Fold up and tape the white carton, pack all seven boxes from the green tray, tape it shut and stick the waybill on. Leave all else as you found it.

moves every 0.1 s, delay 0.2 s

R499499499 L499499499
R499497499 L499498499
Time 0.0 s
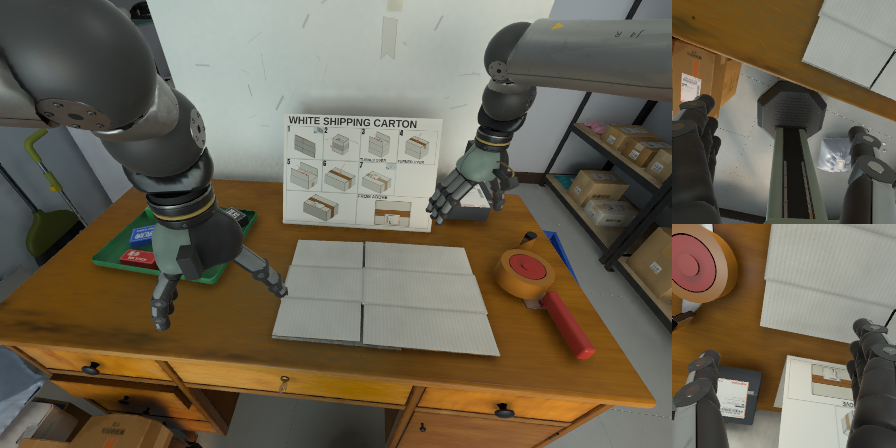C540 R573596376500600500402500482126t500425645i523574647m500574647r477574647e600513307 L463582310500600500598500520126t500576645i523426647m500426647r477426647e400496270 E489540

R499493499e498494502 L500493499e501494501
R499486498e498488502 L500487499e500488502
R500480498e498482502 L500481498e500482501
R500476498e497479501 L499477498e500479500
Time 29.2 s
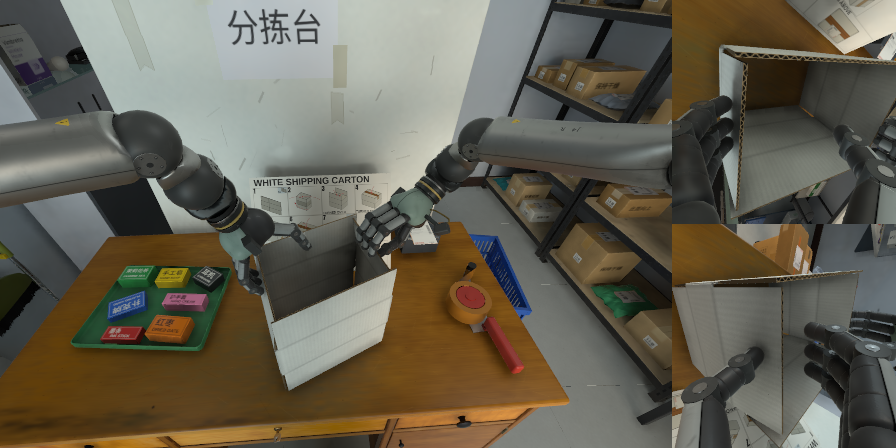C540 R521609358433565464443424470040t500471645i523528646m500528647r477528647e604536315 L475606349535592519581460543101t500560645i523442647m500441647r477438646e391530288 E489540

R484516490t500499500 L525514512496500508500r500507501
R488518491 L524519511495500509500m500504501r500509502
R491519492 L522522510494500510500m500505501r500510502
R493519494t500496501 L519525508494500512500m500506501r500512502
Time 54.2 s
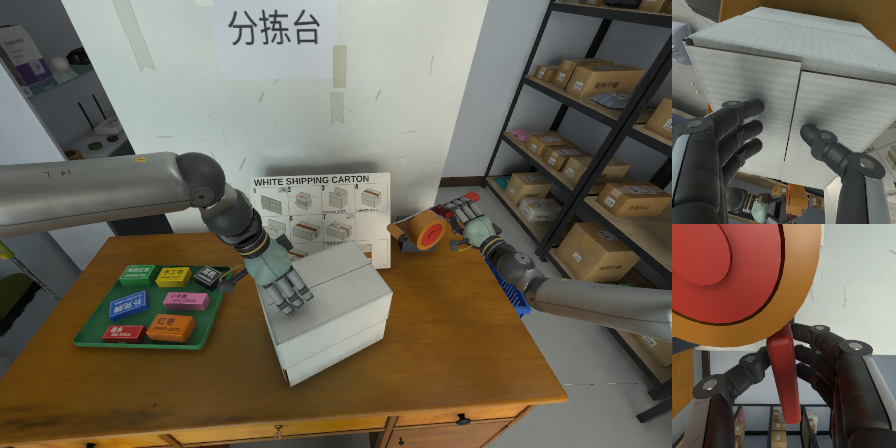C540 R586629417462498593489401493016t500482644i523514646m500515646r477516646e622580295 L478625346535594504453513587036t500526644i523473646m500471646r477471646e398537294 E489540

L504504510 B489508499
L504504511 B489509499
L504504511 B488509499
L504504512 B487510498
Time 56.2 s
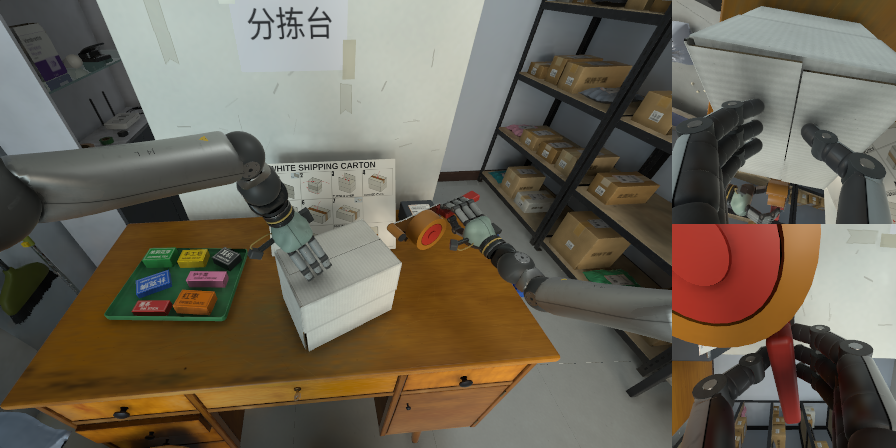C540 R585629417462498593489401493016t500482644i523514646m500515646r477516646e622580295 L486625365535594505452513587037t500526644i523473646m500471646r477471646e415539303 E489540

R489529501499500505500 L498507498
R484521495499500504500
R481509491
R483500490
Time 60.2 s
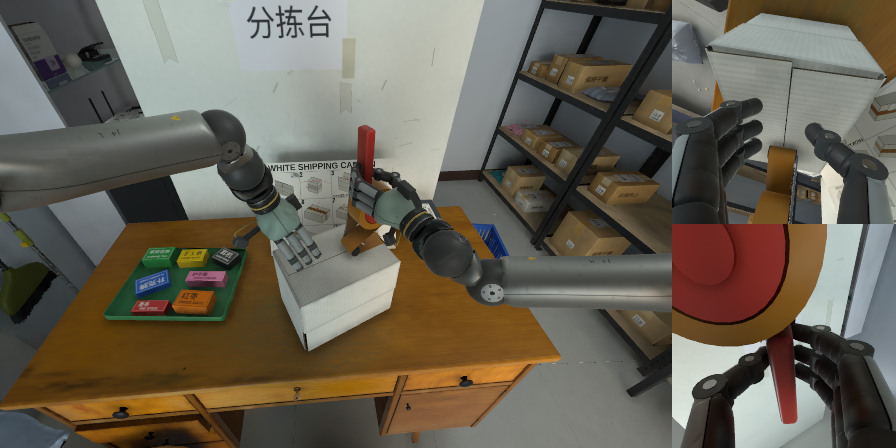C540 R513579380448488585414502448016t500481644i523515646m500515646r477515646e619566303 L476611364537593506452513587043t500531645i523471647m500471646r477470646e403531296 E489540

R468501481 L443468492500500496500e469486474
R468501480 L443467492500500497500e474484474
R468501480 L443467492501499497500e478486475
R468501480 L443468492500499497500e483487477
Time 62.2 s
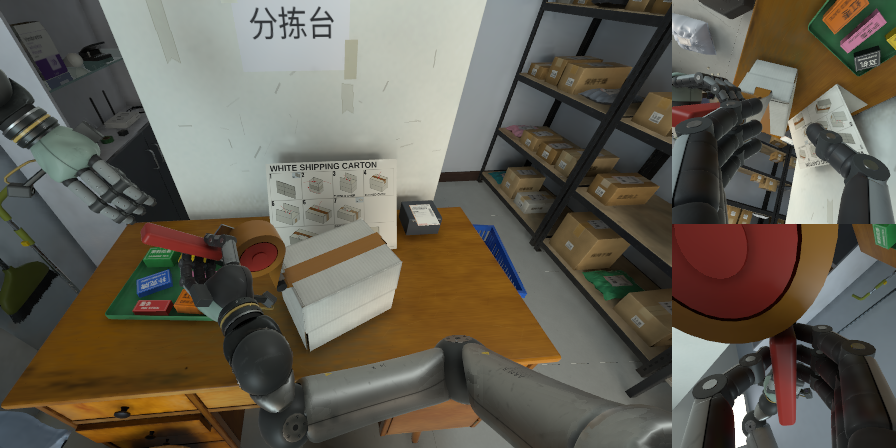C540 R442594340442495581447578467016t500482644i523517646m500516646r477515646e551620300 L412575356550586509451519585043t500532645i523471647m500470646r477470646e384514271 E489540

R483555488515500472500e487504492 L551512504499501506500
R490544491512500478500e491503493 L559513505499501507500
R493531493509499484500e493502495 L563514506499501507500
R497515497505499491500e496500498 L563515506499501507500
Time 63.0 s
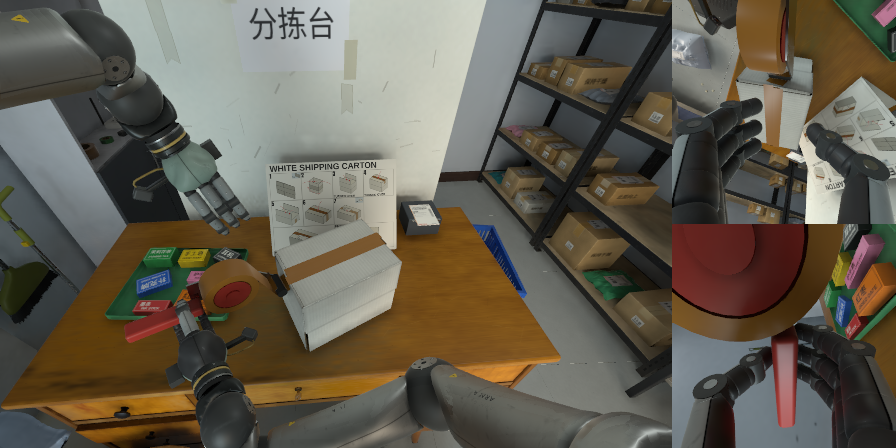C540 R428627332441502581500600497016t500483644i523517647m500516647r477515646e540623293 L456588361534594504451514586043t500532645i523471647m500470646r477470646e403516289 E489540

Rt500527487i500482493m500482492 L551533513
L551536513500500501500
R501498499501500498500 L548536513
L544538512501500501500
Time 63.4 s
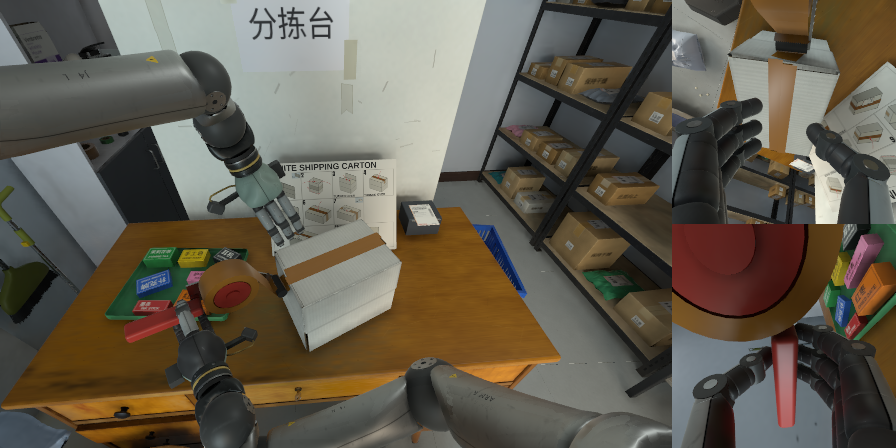C540 R428627332441503581500600497016t500483644i523517647m500516647r477515646e540623293 L476600366531595504451512586043t500532645i523471647m500470646r477470646e416522298 E489540

L536539509501500501500
L521534505
L507528501
L500521499
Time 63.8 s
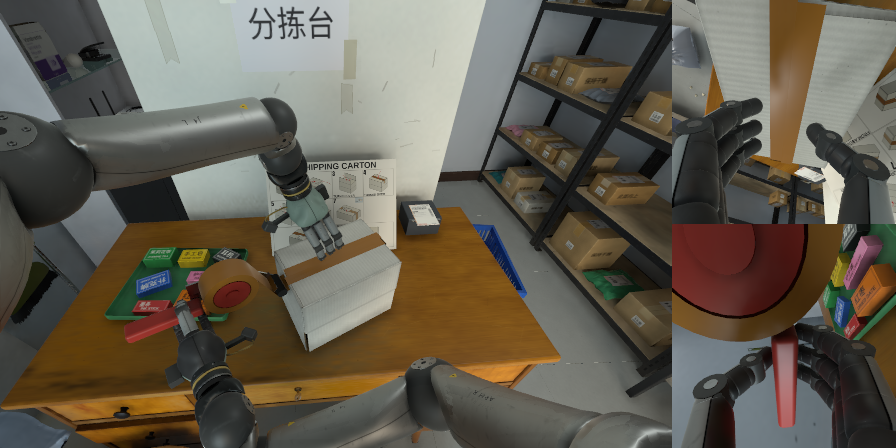C540 R427627332441503581501600497016t500483644i523517647m500516647r477515646e540623293 L495618372529596503451512587043t500532645i523471647m500470646r477470646e436535306 E489540

L499514498
L499510497
hold
Lt500503501
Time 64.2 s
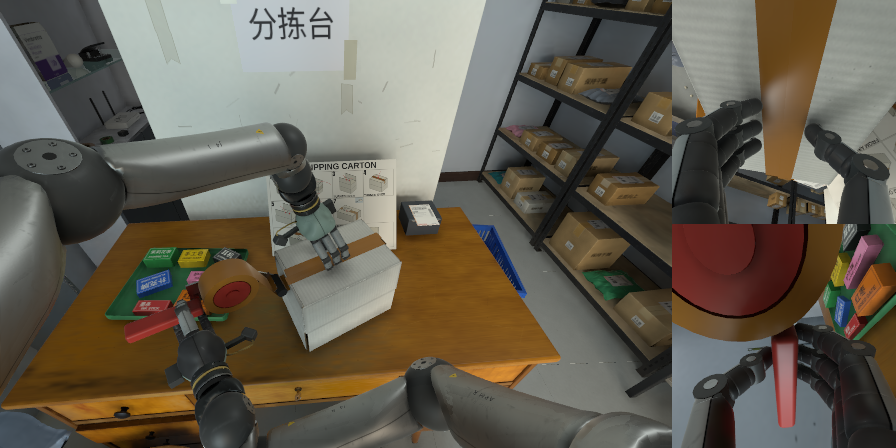C540 R428627332441503581501600497016t500483644i523517647m500516647r477515646e540623294 L496625373529596505451511587041t500530644i523470647m500470646r477470646e436538307 E489540

Lt500503502
Lt500504502
L500509497
Lt500505502
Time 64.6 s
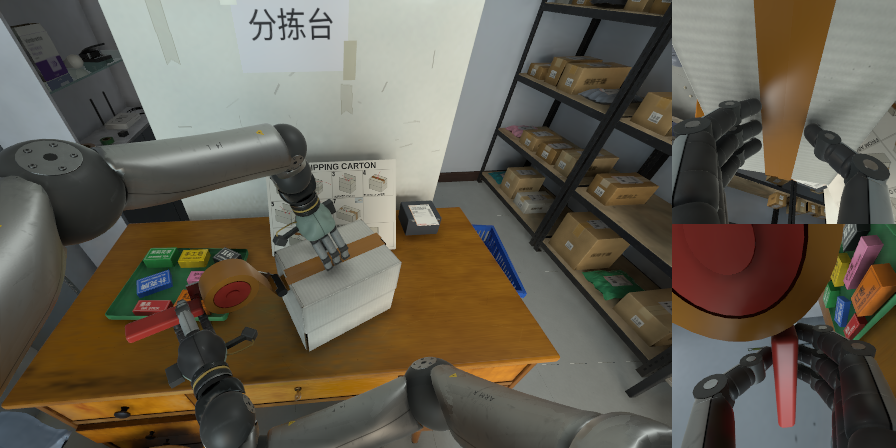C540 R427627333441503581501600497016t500483644i523517647m500516647r477515646e540623294 L496625374529596505451510587041t500529644i523470646m500470646r477470646e436538307 E489540

R501499500 Lt500506502
hold
Lt500507503
hold
Lt500508503i500500501
R503499501t500526488m500481492
R507499504 Lt500509502
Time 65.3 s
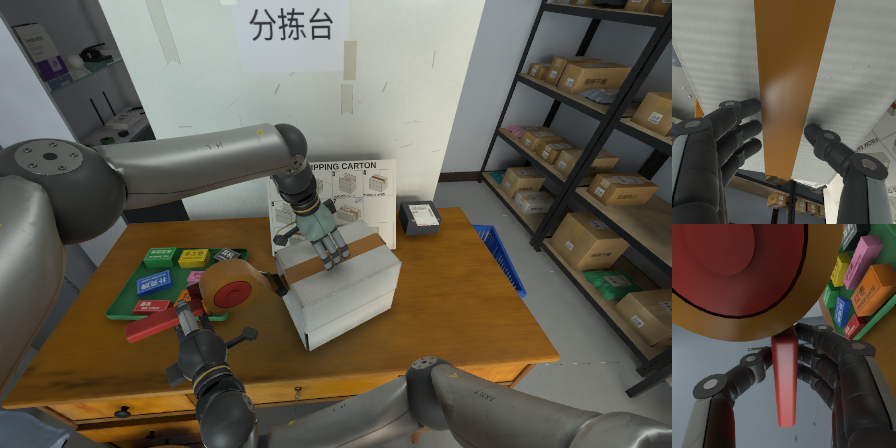C540 R428627333441503581501600497016t500483644i523517647m500516647r477515646e540623294 L496625374529596506451510587041t500529645i523470646m500470646r477470646e436538307 E489540

R509501505
R507505504 Lt500509502
R506510503i500480492r500485494
R504513502 Lt500509502
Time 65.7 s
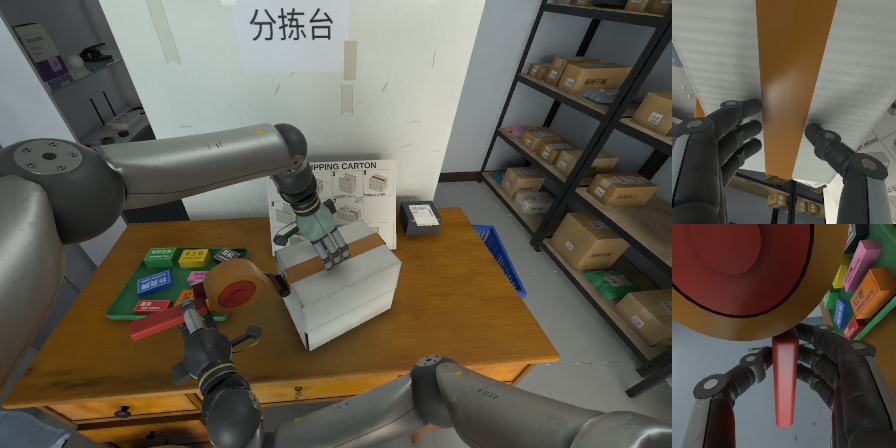C540 R430627334441503581501600497016t500483644i523518647m500516647r477514645e542623295 L496624374529596506451510587042t500530645i523471647m500470646r477470646e436538307 E489540

R503514502
R503513502
R501508500500501499500 Lt500510501i500498500
R496500498500501501500
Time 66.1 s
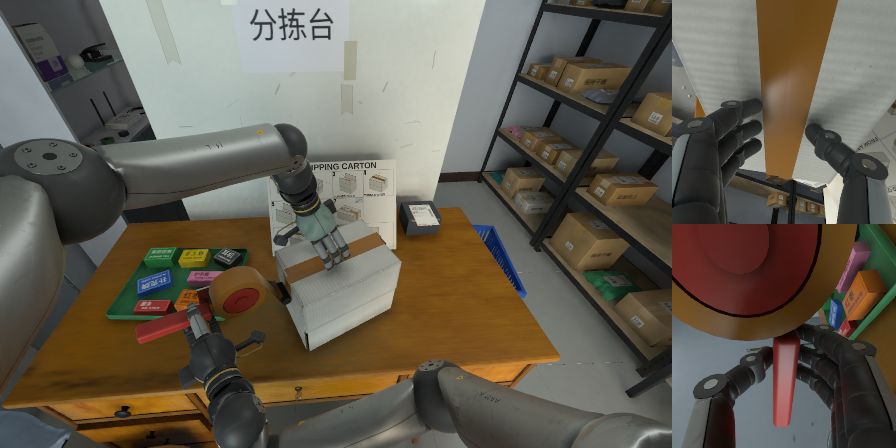C540 R430633334441503581500600497016t500483644i523519647m500516647r477514645e543624294 L496624374529596506451510587042t500530645i523471647m500470646r477470646e436538307 E489540

R491493495500500502500
R489492493499500501500 Li500497501
R491494494499500501500 Lt500509502i500496501
Re495498502
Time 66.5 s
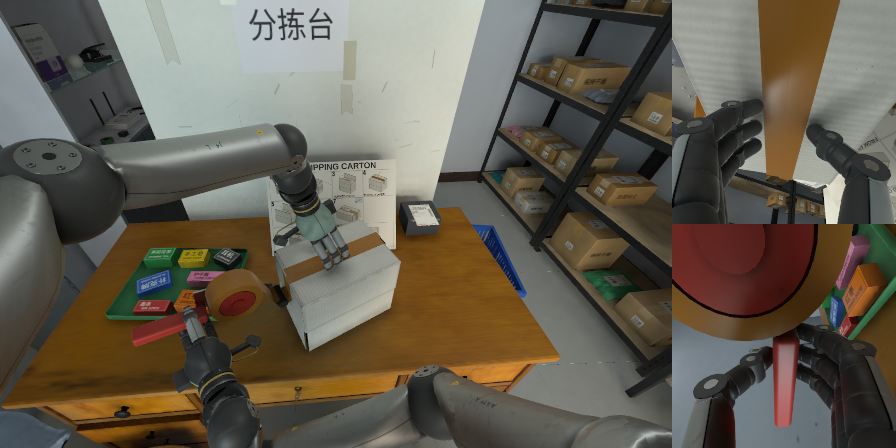C540 R427632332441502581497600495016t500483644i523518647m500516647r477514646e539625291 L496625374529596506451509587043t500532644i523472646m500470646r477470646e436538307 E489540

R500498500 Li500495501
hold
Li500495501
L499504497i500495501
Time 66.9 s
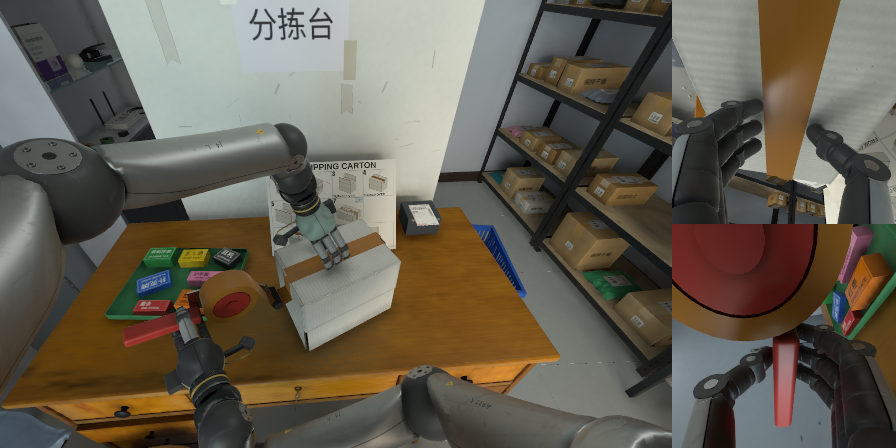C540 R426631332441502581496600495016t500483644i523518647m500516647r477514646e538625291 L496624374529596506451510587043t500532644i523471646m500470646r477470646e436538307 E489540

L498493497
L494475497t500508502i500499500
L489454495t500500501i500502500
Ri500479491r500486495 L476448491500500498500t500494499i500503499
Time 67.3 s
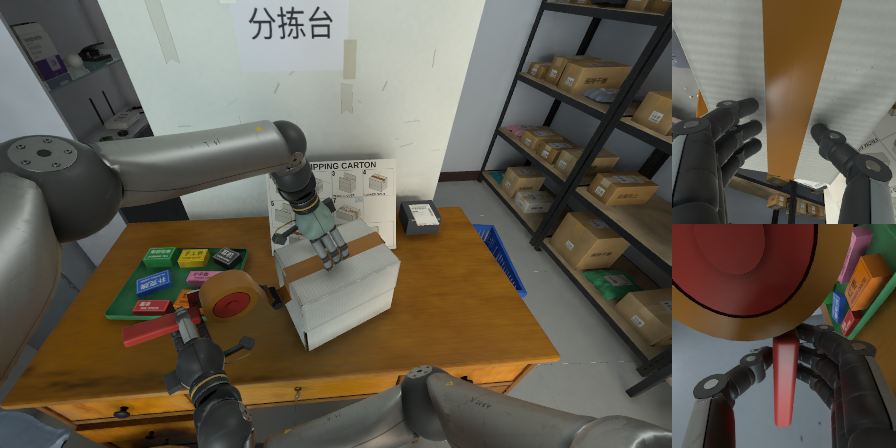C540 R426632331441502581496600494016t500483644i523518647m500516647r477514646e538624290 L495622373529596504451511587049t500538646i523467647m500470646r477470646e435537306 E489540

L460454487500500498500t500493499
L449461486500500497500t500494499
L446465487500500497500t500496499i500501500
L444467487500500497500
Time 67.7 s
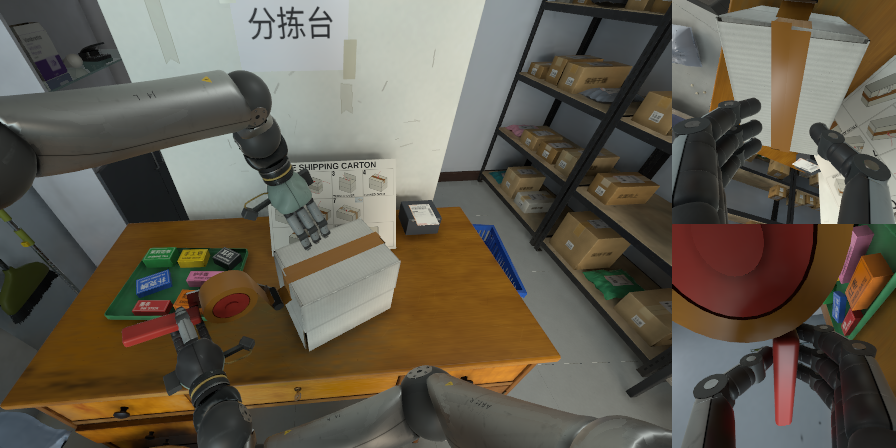C540 R426631331441502581496600495016t500483644i523518647m500516647r477514646e538625291 L480601369532595505451512587045t500534646i523470646m500470646r477470646e419524300 E489540

L445469486500500497500
R502492499500500500500 L443472486500499496500e463488474
R503480499499500503500 L441476487500499495500e465491473
R503463500497500506500 L440480488501499495500e469495474
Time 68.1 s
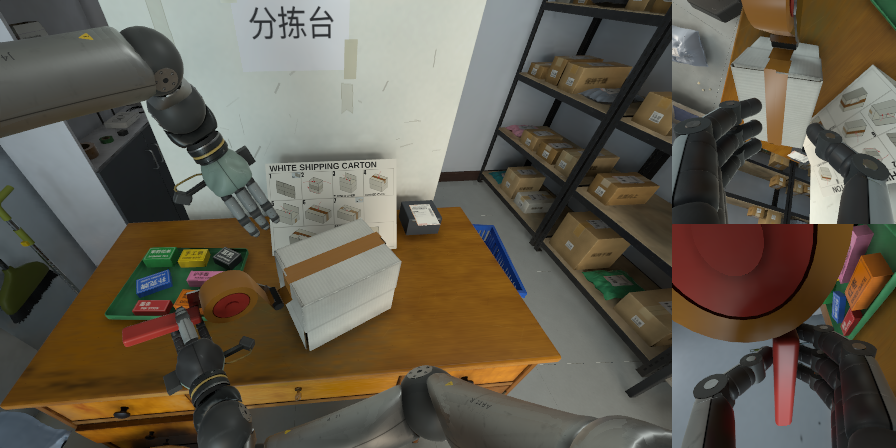C540 R426631331441502581496600494016t500483644i523518647m500516647r477514646e538625290 L459589364536593506451514586043t500532645i523470646m500470646r477470646e404519291 E489540

R503447501495500508500 L440483489501499495500e474498477
R508438504494500510500 L441484490501499494500e479497479
R516437507494500512500 L443484489500499494500
R533449516495500510500 L452486490500499495500
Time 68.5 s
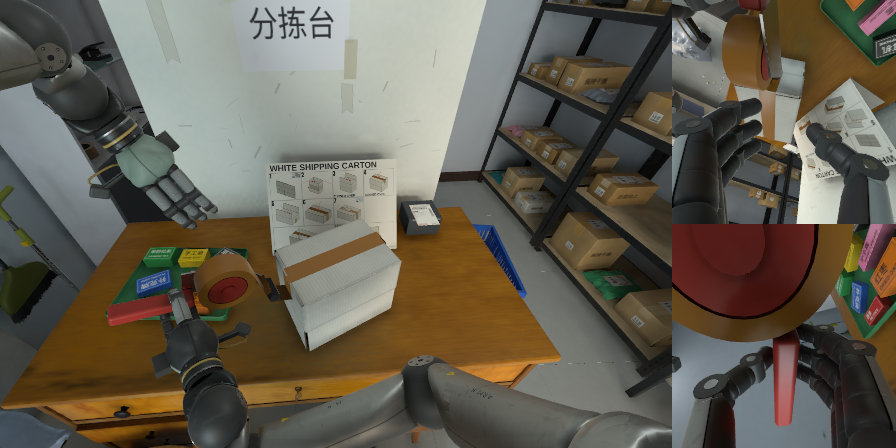C540 R427610332441501581483598487016t500483644i523518647m500516647r477514646e539621295 L429580359545589508451517586043t500532645i523470646m500470646r477470646e387516276 E489540

R554468528497500507500e552488526 L465489493501499497500
R568482537498500506500e574482527 L481494496
R572487540498500505500e583476522 L495497498500500500500
R571488539498500505500e587468515
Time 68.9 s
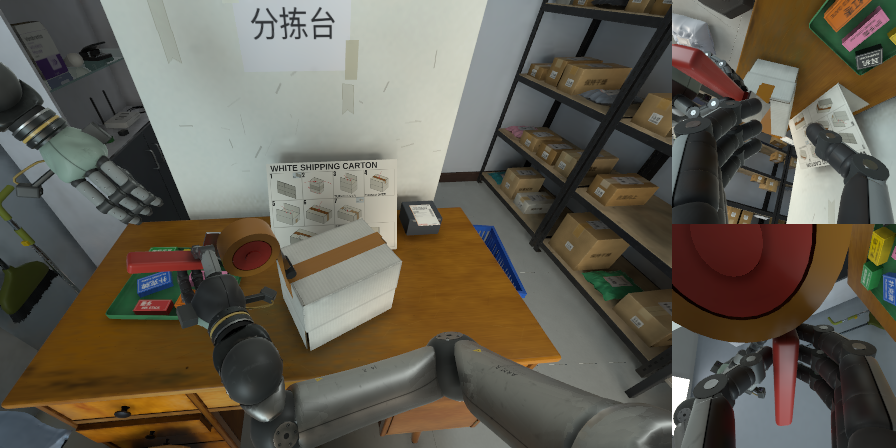C540 R444596341441499581472594480016t500483644i523518647m500516647r477514646e550618302 L413575356550586510451519585043t500532645i523470646m500470646r477470646e384515272 E489540

R569487537498500505500e587460507 L501499498
R569490533498499503500e587453496
R570497527498498500500e586448484
R571506517498496495500e581445471
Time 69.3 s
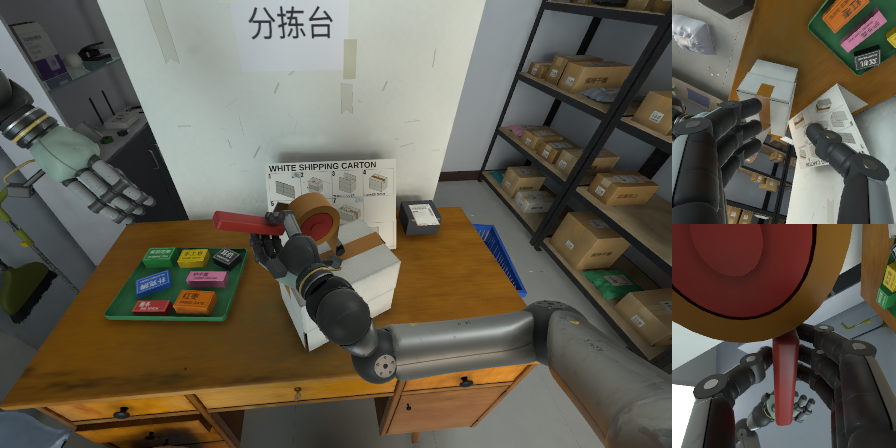C540 R474591357441498581464590476016t500483644i523518647m500516647r477514646e586605308 L411575356550586509451519585043t500532645i523470646m500470646r477470646e383515271 E489540

R572517504497494489500e576443458
R573526496497492486500e566444449
R574529493497491485500
R574530493497490485500
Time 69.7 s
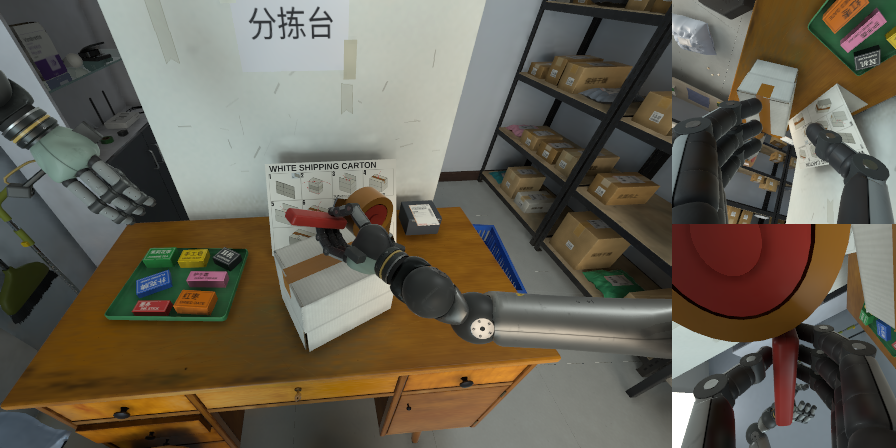C540 R508597363435509575477592469016t500483644i523518647m500516647r477514646e628577290 L411575356550586509451519585043t500532645i523470646m500470646r477470646e382515271 E489540

R574532494497490485500t500525488i500478490m500481491
R572536495498489485500
R567541495499489485500
R565547495499489485500
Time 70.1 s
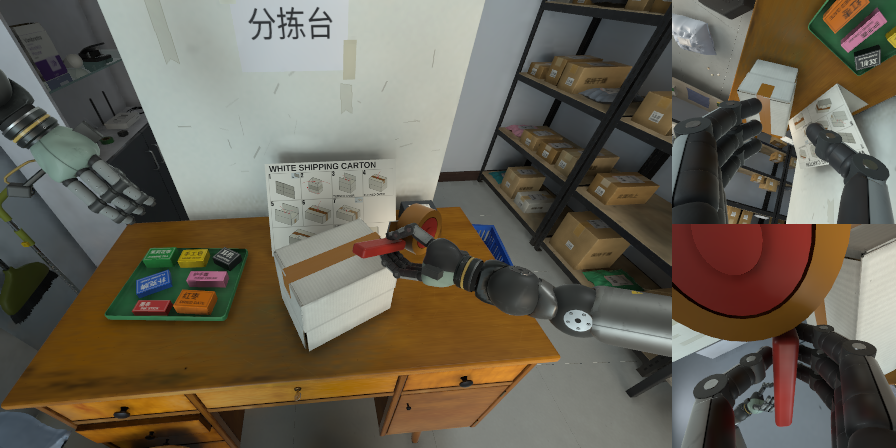C540 R535610360429525566497593462016t500483644i523518647m500516647r477514646e640562272 L411575356550586509451519585043t500532645i523470646m500470646r477470646e382515272 E489540

R562549495498488486500
R561550496498488487500
R559549496499488487500
R557549495499488488500
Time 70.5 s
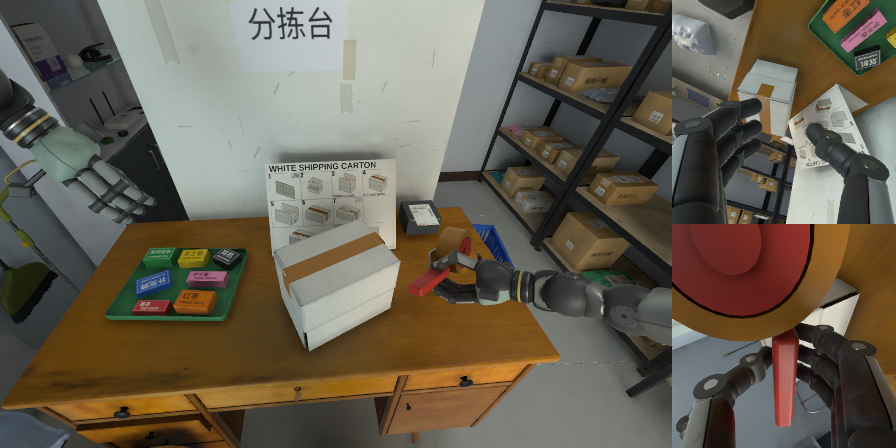C540 R564631357425542551522589460016t500483644i523518647m500516646r477514646e643555262 L411575356550586509451519585043t500532645i523470646m500470646r477470646e383515272 E489540

R555546495499488489500
R545538495499490490500
R532527497500493492500
R519516498500495495500
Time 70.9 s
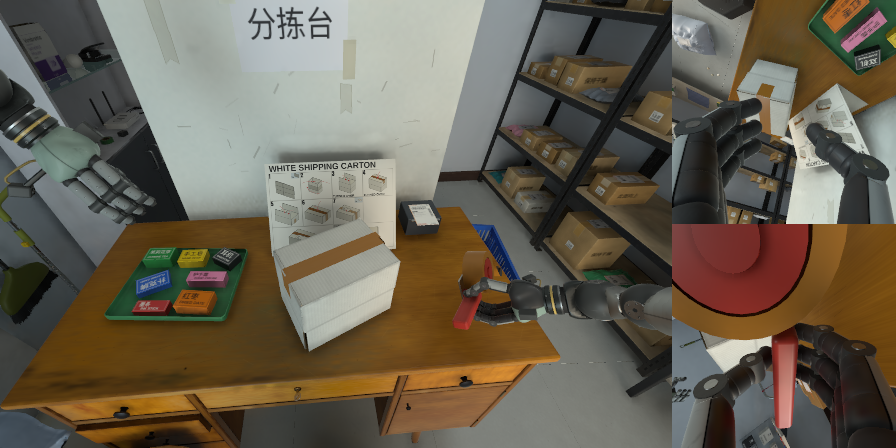C540 R588652355424555536542583463016t500482644i523518647m500516646r477514646e641560266 L411575356550586509451519585043t500532645i523470646m500470646r477470646e382515272 E489540

R508506498
hold
hold
hold
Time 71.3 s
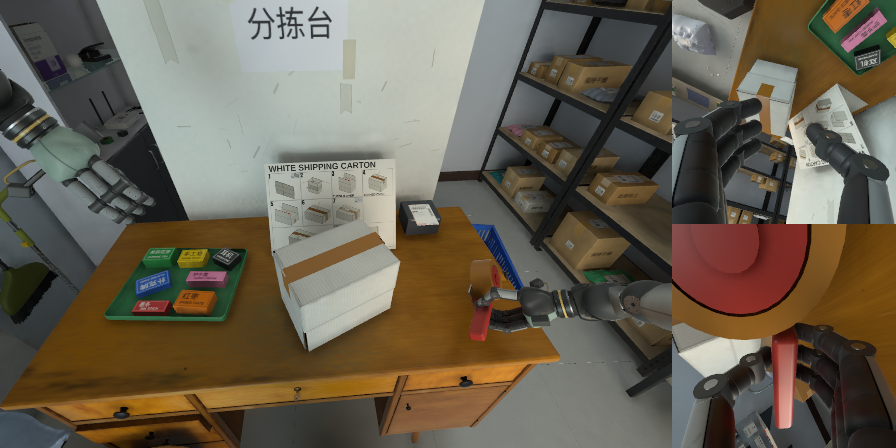C540 R595659354425559530549580465016t500482644i523518647m500516646r477514646e640564270 L411575356550586509451519585043t500532645i523470646m500470646r477470646e382515271 E489540

hold
L499500498
L498500497
R499497498
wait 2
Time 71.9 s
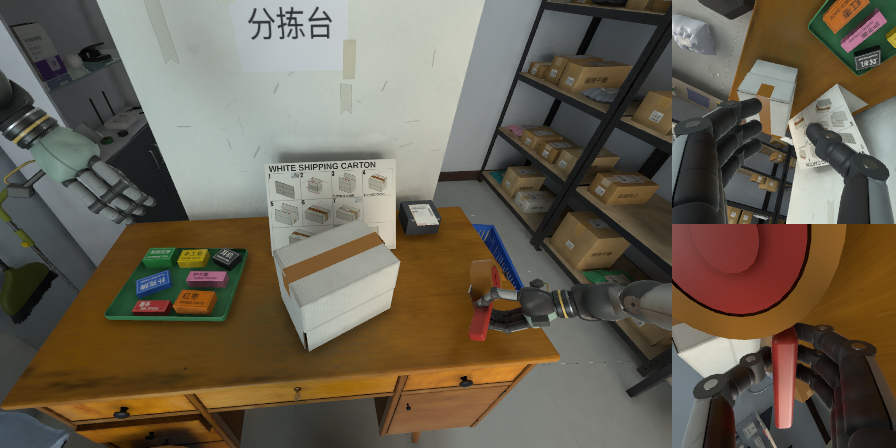C540 R595659354425559531549580465016t500482644i523518647m500516646r477514646e640563270 L411575356550586509451519585043t500532645i523470646m500470646r477470646e382515271 E489540

R499498499 L499500498
hold
B502492506
B505479515
R501499500502500500500 B508467523
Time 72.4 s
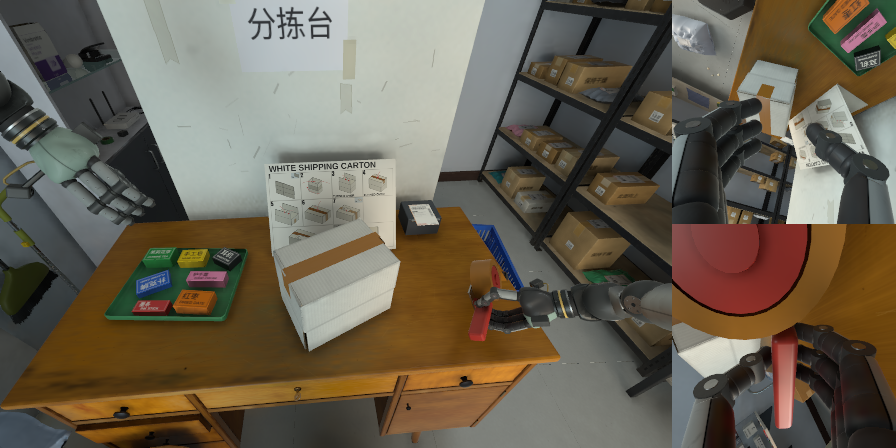C540 R595659354425559531549580465016t500482644i523518647m500516646r477514646e640563271 L411575356550586509451519585043t500532645i523470646m500470646r477470646e383515271 E489540

B509466523
B507475516
hold
hold
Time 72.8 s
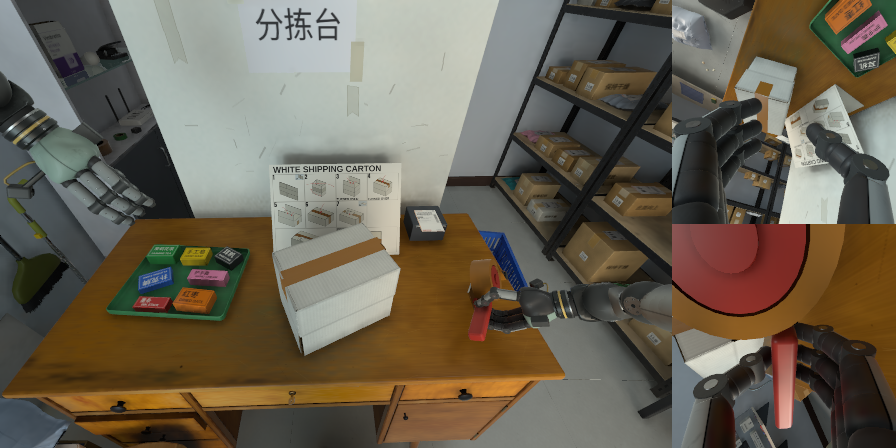C540 R595659354425559531549580466016t500482644i523518647m500516646r477514646e640564270 L411575356550586509451519585043t500532645i523470646m500470646r477470646e382515272 E489540

R493492495
Ri500478490r500488495
hold
hold
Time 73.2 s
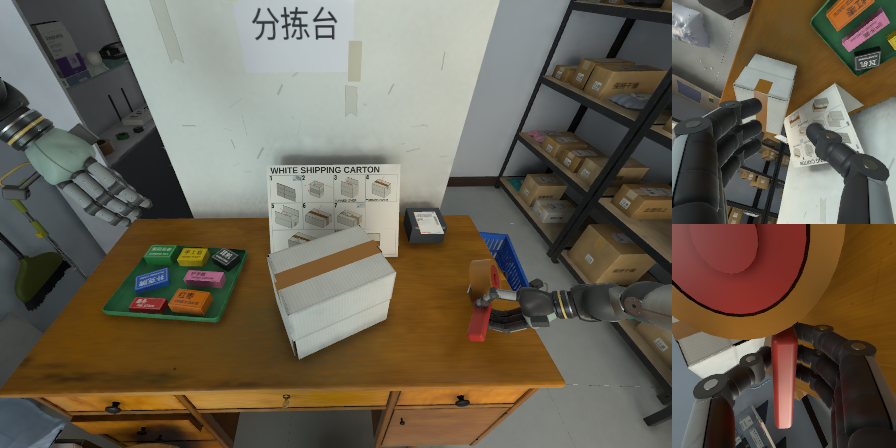C540 R595658354425559531549580466016t500482644i523517647m500516646r477514646e640563270 L410575355550586510451519585043t500532645i523470646m500470646r477470646e382515271 E489540

hold
hold
hold
hold
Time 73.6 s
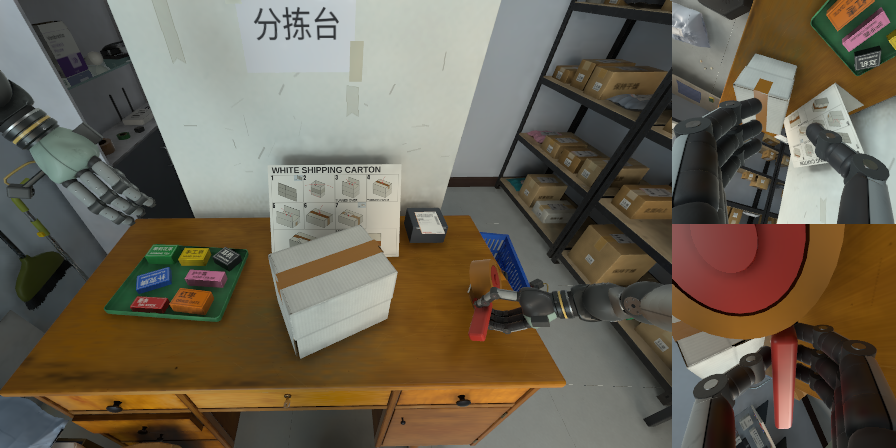C540 R595659354425559531549580465016t500482644i523517647m500516646r477514645e639564270 L411575356550586509451519585043t500532645i523470646m500470646r477470646e381515271 E489540

R501504496507498499500 L505509497502501498500t500503500i500497500m500497500r500497500
R503512494512495498500 L514521496504502495500t500506500i500494500m500493500r500494500
R503517495507493494500 L522536494506502492500t500509500i500491500m500490500r500491500
R502515499500491488500 L528544492508502489500t500511500i500489500m500489500r500489500
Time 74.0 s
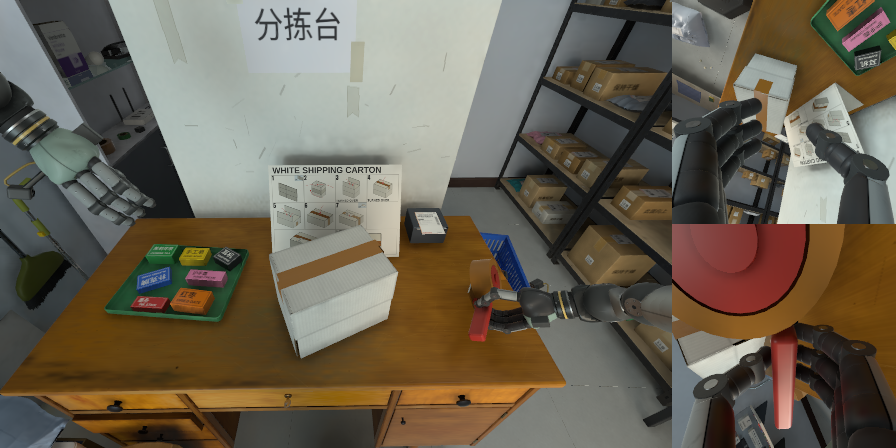C540 R596659354425558532549581469016t500482644i523517646m500516646r477514645e640564270 L412576356551586510452518586044t500532645i523470646m500470646r477470646e381516271 E489540

R501508501495489483500 L530549491509503487500t500509500
R502501502492486479500 L531551491510503487500
R504499502492484477500 L533552492510502487500
R506499502492484476500 L534553492511502486500
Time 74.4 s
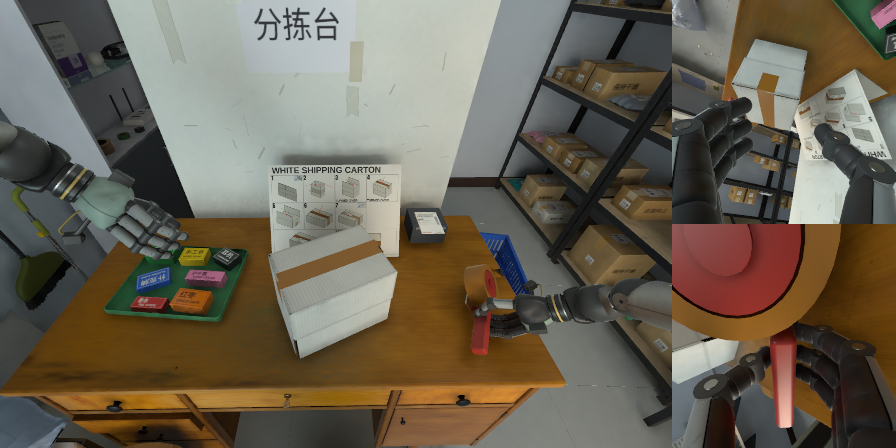C540 R597667353431568523564573477016t500482644i523517646m500515646r477514645e638566274 L424595353563576516458516589064t500541645i523459646m500459646r477459646e368534264 E489540

R509501502494484475500 L535555491511502486500e495541494
R510502503496483474500 L534555491511502487500
R511502503497483474500 L533553491511501487500
R513503504499484474500t500528487i500481491m500483493r500488496 L532552491511501488500
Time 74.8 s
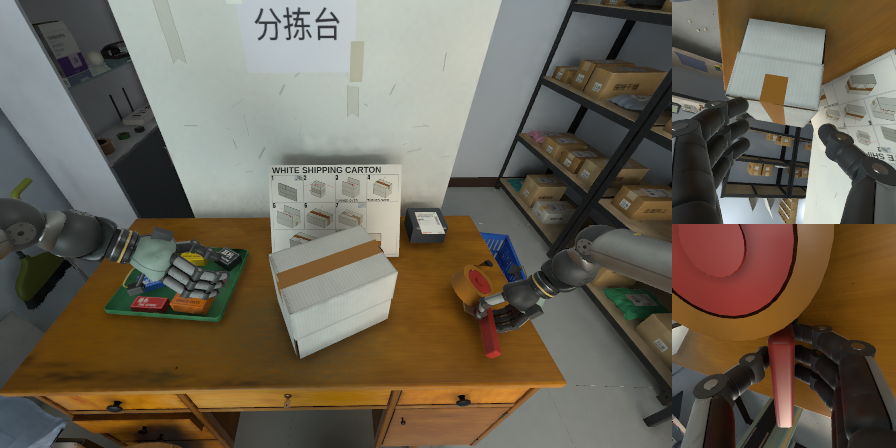C540 R600668354455590500589544488016t500481645i523516646m500515646r477514645e632567287 L439618351576560523464510593068t500544645i523458646m500458646r477457646e364553260 E489540

R512504503500486478500 L526541493509501490500
R509503502500489483500e486496518 L518529494507500493500
R506500500501494490500e491495514 L510515496
R502498499501498496500e496498507
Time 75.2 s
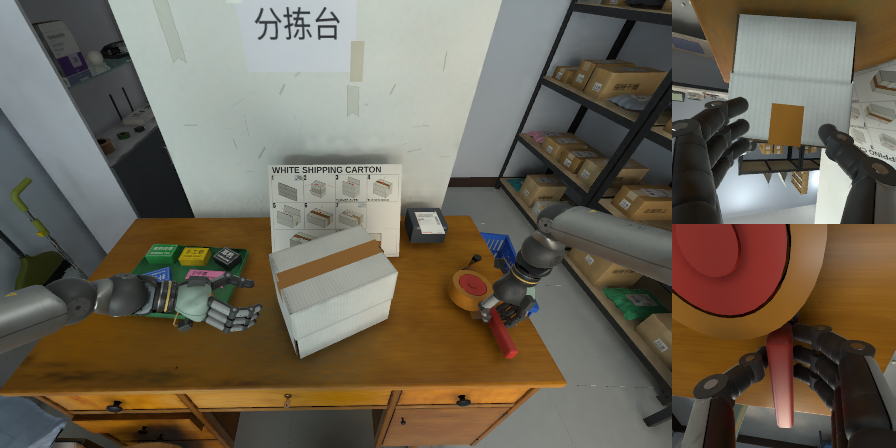C540 R607671355493599491599508511016t500481645i523515645m500514646r477514645e624565299 L454640348586542529468501595069t500544645i523457646m500458646r477457646e367572261 E489540

hold
hold
hold
hold
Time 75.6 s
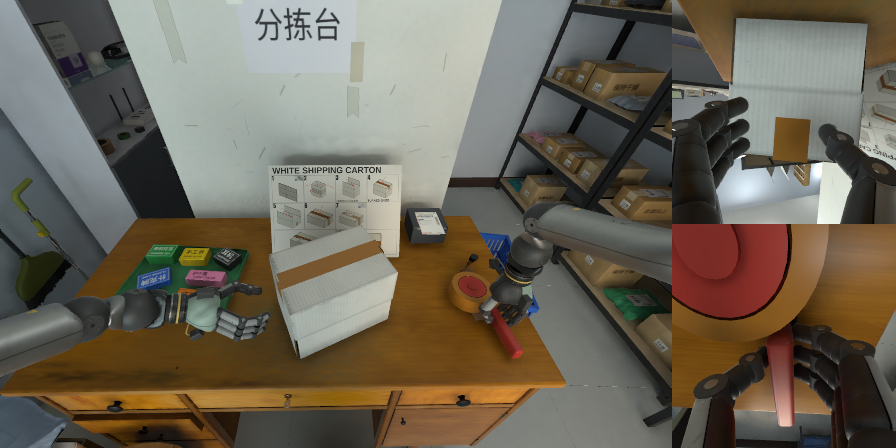C540 R608671356500600491599502515016t500481645i523515645m500514646r477514645e623565300 L455643347587540530467500594069t500544645i523457646m500458646r477457646e367573262 E489540

hold
L500499500
hold
Rt500529485i500482492m500484493r500489496
hold
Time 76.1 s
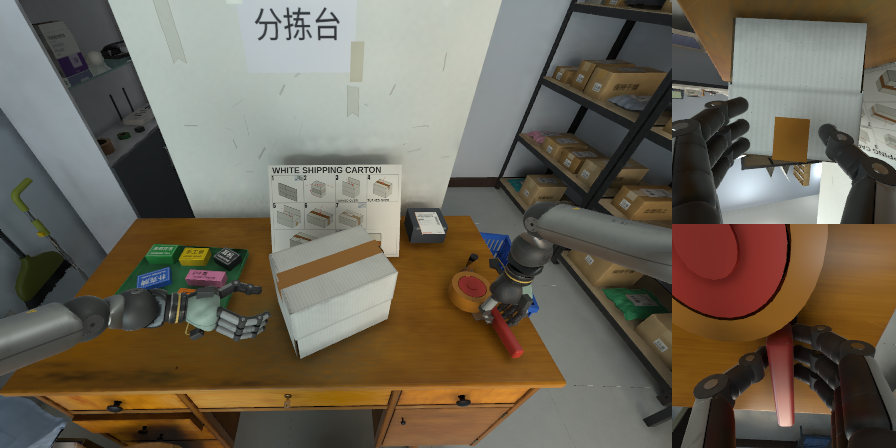C540 R608671356500600491599502515016t500481645i523515645m500514646r477514645e623565300 L455643348587540530467500594069t500544645i523457646m500458646r477457646e367573262 E489540

hold
R500500499499500500500t500517493i500490496m500491496r500494498
Rt500501500i500499500m500499500r500499500
Rt500499500i500501500m500501500r500501500
Rt500499500
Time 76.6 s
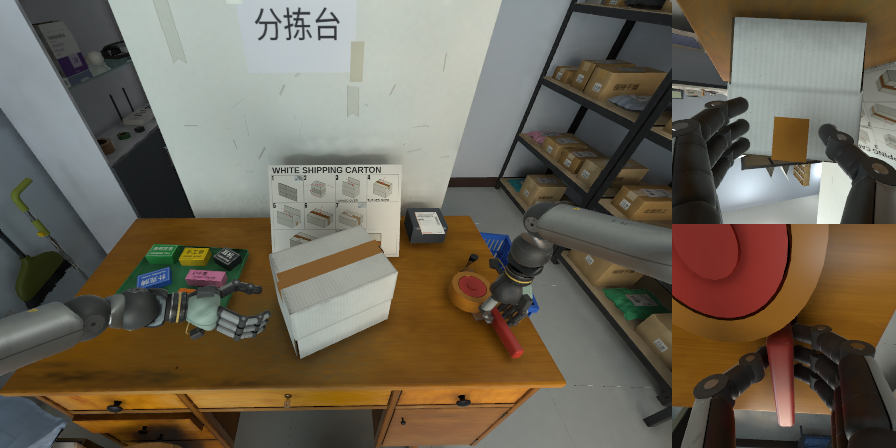C540 R608671356499599489599502515016t500481645i523515645m500515646r477515646e622565301 L455643348587540530467500594069t500544645i523457646m500458646r477457646e367573262 E489540

Rt500499500i500501500m500501500r500501500
hold
Rt500496500i500504500m500504500r500504500
Rt500492499i500509500m500509500r500509500
hold
Rt500496500i500506501r500507501
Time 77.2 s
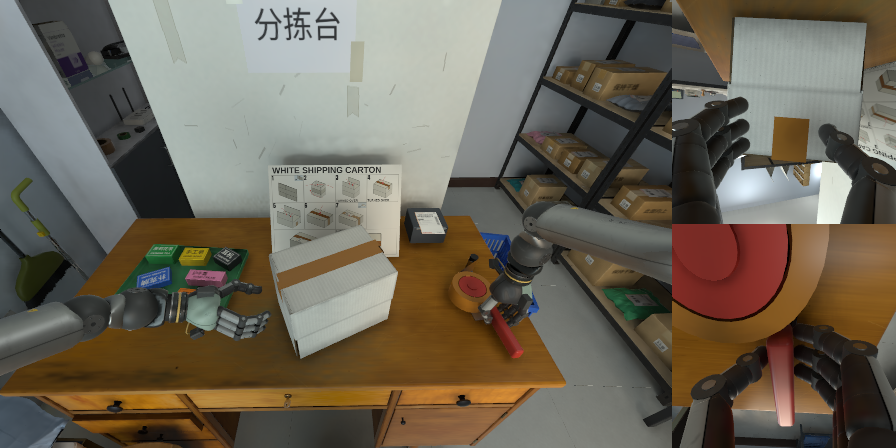C540 R608671356500599490599502515022t500478646i523518646m500517646r477517646e623565300 L455643348587540530467500594069t500544645i523457646m500458646r477457646e367573262 E489540

Rt500499500
hold
hold
hold
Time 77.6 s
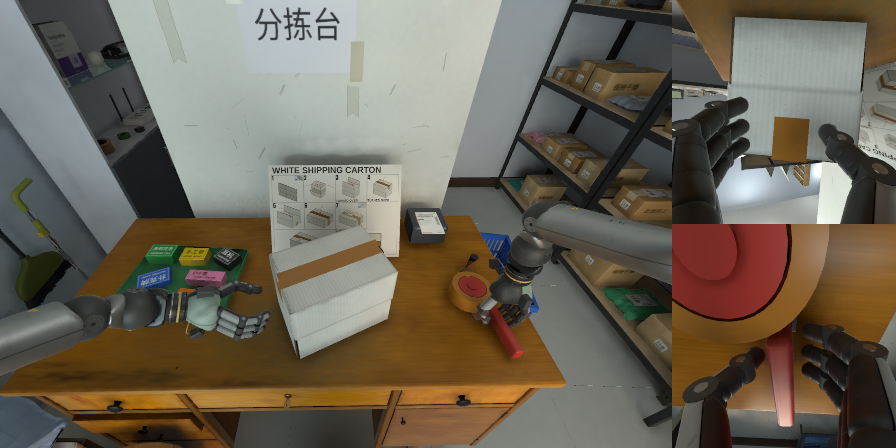C540 R608671356500599490599502515036t500472645i523526647m500526646r477526647e623565300 L455643348587540530467500594069t500544645i523457646m500458646r477457646e367573262 E489540

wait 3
R500499499
hold
hold
R500489498
R500478499e502486499
R500467500e503479499
R500461499e503476497
R500466498e502479499
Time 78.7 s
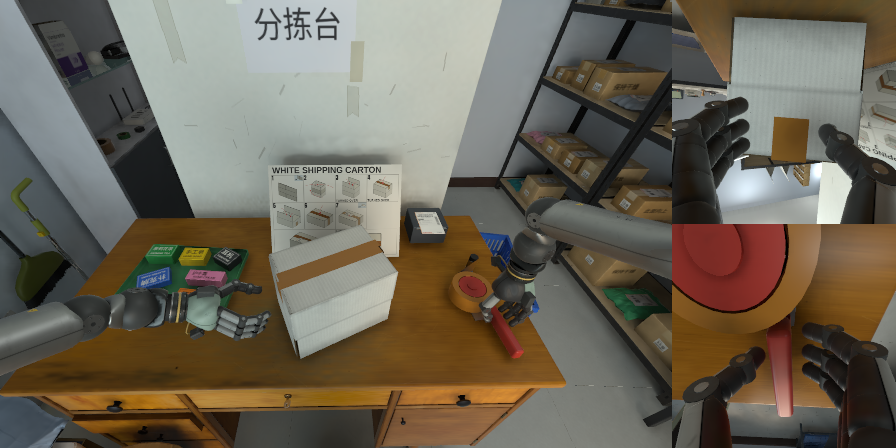C540 R608667356499599490599502515036t500472645i523526647m500526646r477526647e624562299 L455643348587540530467500594069t500544645i523457646m500458646r477457646e367573262 E489540

R498474500t500502500i500498500m500499501r500498500e500484502
R491485503500500503500t500506500i500494500m500496501r500494500e497488505
R482492508500500507500t500509500i500491500m500492501r500491500e493490509
R469496515500502512500t500506500i500495500m500495500r500495500
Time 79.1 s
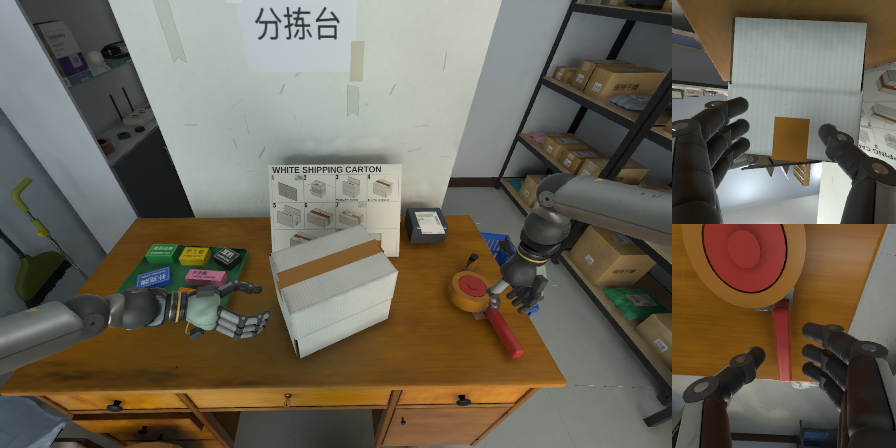C540 R608652356499600490599503514035t500472645i523525647m500525646r477525647e625552298 L455642348587540530467500594069t500544645i523457646m500458646r477457646e367572262 E489540

R458495520500503516500t500506500i500494500m500494500r500495500 L500501499500500499500
R451493523500503519500t500502500i500499500m500498500r500499500
R449493523500503520500t500509497i500495498m500494498r500495498
R448493524501503521500t500502500i500498500m500498500r500498500
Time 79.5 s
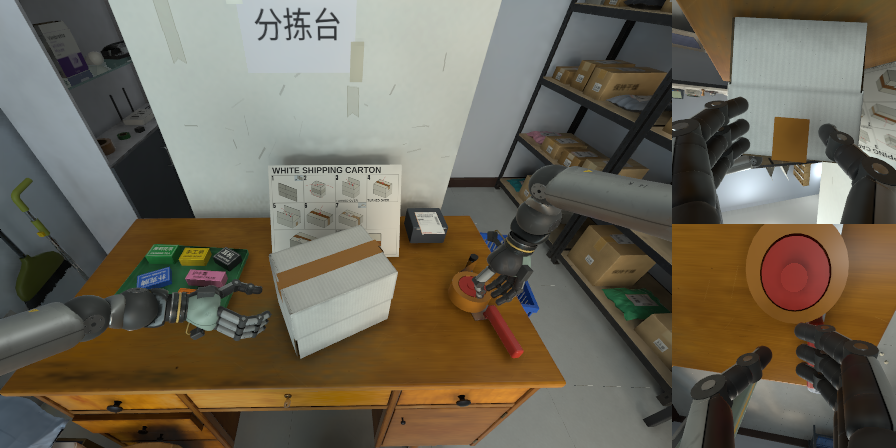C540 R593651364479597491597522512021t500480645i523518647m500519647r477518647e620553304 L455643348587539530467500594069t500544645i523457646m500458646r477457646e367573262 E489540

R448494524501503521500t500505498i500497499m500497499r500497499
R448494524500503521500t500511495i500494498m500494498r500494498
R448494525500503521500t500499500i500501500m500499500r500501500
R451494523500503520500t500505498i500498499m500497499r500498499
